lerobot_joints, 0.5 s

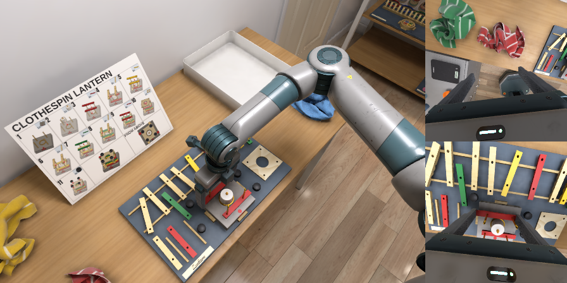R joints 90 50 -99 113 -94 82 85, 554 -266 64, 0 0 -100, -38 -93 0, 114. L joints 111 35 -98 81 -74 97 -135, 677 244 304, 0 0 -100, 0 -100 0, 128. Torso joints 727. Base. Camera 444 99 898, 18 -52 -83, -93 -37 3
{"right_j1.pos": 89.6, "right_j2.pos": 50.2, "right_j3.pos": -98.7, "right_j4.pos": 113.0, "right_j5.pos": -94.0, "right_j6.pos": 81.8, "right_j7.pos": 85.3, "right_grip.pos": 89, "left_j1.pos": 111.3, "left_j2.pos": 35.1, "left_j3.pos": -97.7, "left_j4.pos": 80.5, "left_j5.pos": -73.7, "left_j6.pos": 97.4, "left_j7.pos": -134.6, "left_grip.pos": 100, "t1.pos": 727.5, "forward.pos": 0.0, "left.pos": 0.0, "turn_left.pos": 0.0}

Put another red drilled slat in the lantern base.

{"right_j1.pos": 88.4, "right_j2.pos": 50.1, "right_j3.pos": -99.0, "right_j4.pos": 112.7, "right_j5.pos": -95.2, "right_j6.pos": 80.8, "right_j7.pos": 85.3, "right_grip.pos": 81, "left_j1.pos": 111.3, "left_j2.pos": 35.1, "left_j3.pos": -97.7, "left_j4.pos": 80.5, "left_j5.pos": -73.7, "left_j6.pos": 97.4, "left_j7.pos": -134.6, "left_grip.pos": 100, "t1.pos": 727.5, "forward.pos": 0.1, "left.pos": 0.0, "turn_left.pos": 0.0}
